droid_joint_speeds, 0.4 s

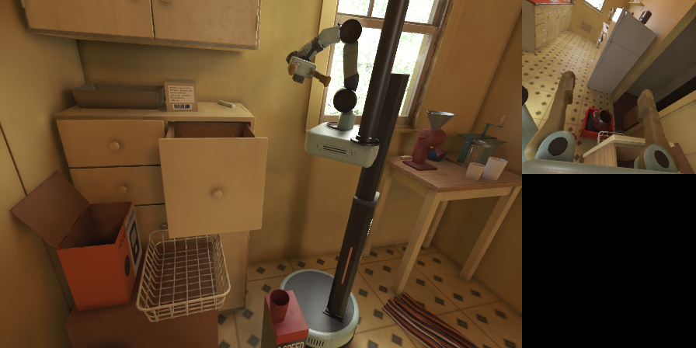R joints -15 -2 129 69 101 35, 123 229 1295, -59 79 -17, 75 61 23, 100. Torso joints 853. Camera -163 990 1326, 45 -79 -41, -85 -52 6

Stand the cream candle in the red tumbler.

[0.03, -0.03, -0.09, -0.06, -0.06, 0.01, 0.04, 0.000]
